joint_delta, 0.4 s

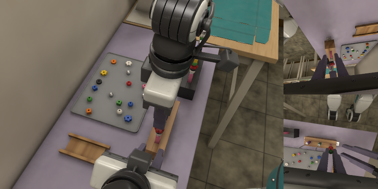R joints 105 39 -90 116 -76 93 -98, 379 -133 156, 0 0 -100, 7 100 0, 15. L joints 108 29 -117 112 -56 27 145, 384 -72 111, -5 -70 -71, 100 -7 -1, 28. Torso joints 305. Base. Camera 355 151 605, 14 -59 -79, -96 -27 3

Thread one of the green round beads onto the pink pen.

R475503485512469480505485 B500500500
